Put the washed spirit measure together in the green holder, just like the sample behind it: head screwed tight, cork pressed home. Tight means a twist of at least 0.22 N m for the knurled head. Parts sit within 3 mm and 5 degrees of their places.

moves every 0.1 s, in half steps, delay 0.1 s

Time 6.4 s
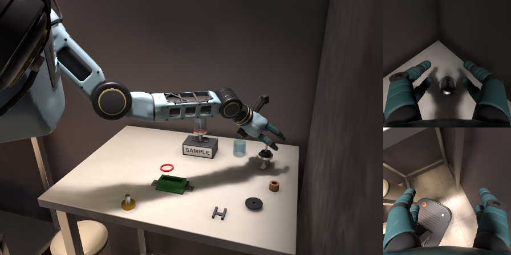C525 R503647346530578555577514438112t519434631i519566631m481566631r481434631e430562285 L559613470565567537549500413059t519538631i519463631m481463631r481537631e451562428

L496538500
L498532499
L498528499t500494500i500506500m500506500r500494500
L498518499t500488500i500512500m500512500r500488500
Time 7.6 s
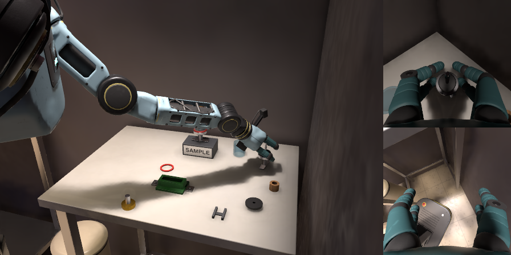C525 R503647346530578555577514438112t519434631i519566631m481566631r481434631e430562285 L559623471565567536549500413009t519515627i519490626m481473631r481528631e454560429

L496492500499502502500t500499500
L492478499499506502500
L481466494499514502500t500501500
L465460486501524503500
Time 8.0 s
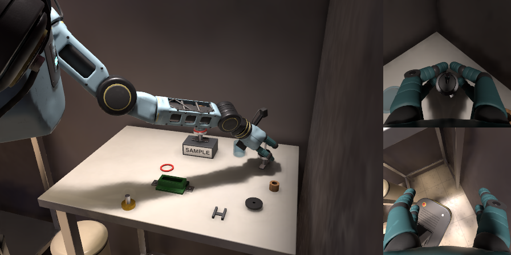C525 R503647346530578555577514438112t519434631i519566631m481566631r481434631e430562285 L559622471565567536548500412001t519512627i519494625m481473631r481528631e453561429

L441462476501534503500
L417466465500542504500e393552520
L399472457500550504500
L386480450500554504500
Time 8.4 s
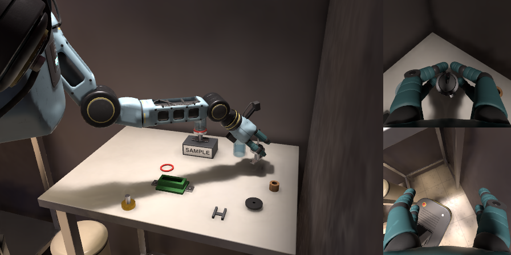C525 R503647346530578555577514438112t519434631i519566631m481566631r481434631e430562285 L550616467568569525533502406003t519513627i519494625m481473631r481528631e441569429

L382486446501558507500
L380488445501560507500
L380488445501564507500
L379488447502564505500
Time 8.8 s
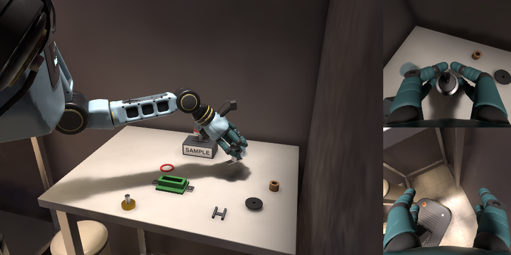C525 R503647346530578555577514438112t519434631i519566631m481566631r481434631e430562285 L532613458570571505503504400003t519513627i519494625m481473631r481528631e419574435

L379488447504564506500
L377488446504562506500
L379490447504560506500
L379494447502558505500
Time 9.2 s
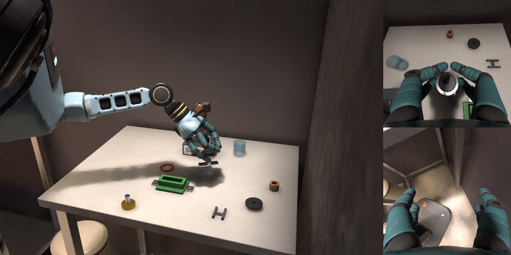C525 R503647346530578555577514438112t519434631i519566631m481566631r481434631e430562285 L512611449566573483468506405003t519513627i519494625m481473631r481528631e401571444

L388498451503554503500
L402504459503552503500
L425512468503546503500
L450522480503538503500
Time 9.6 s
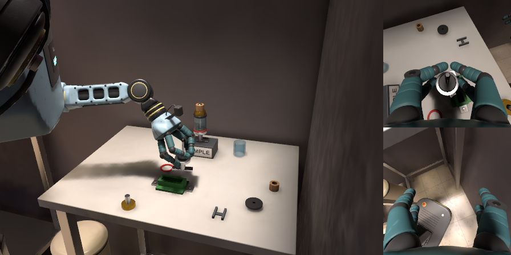C525 R502647346530578555577514438112t519434631i519566631m481566631r481434631e430562285 L493610440556575465441507420003t519513627i519494625m481473631r481528631e386565451

L472522489503528503500
L487514495
hold
L496502499500502500500
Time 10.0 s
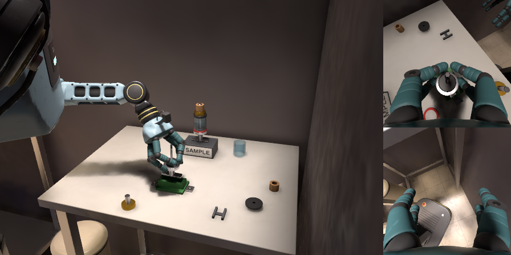C525 R502647346530578555577514438112t519434631i519566631m481566631r481434631e430562285 L486614437548577458427507432003t519513627i519494625m481473631r481528631e385562454

L498500499
hold
hold
L500500500500502500500
L502504501498504499500
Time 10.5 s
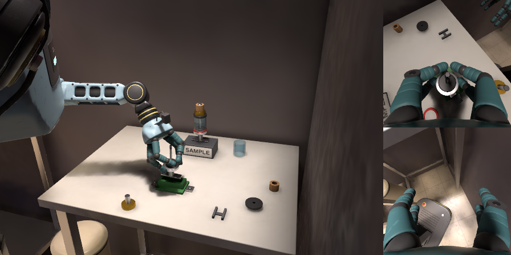C525 R502647346530578555577514438112t519434631i519566631m481566631r481434631e430562285 L486614437547577457427507432003t519513627i519494625m481473631r481528631e385562454

L500510500
L500514500
L499512497
L498506495499500502500
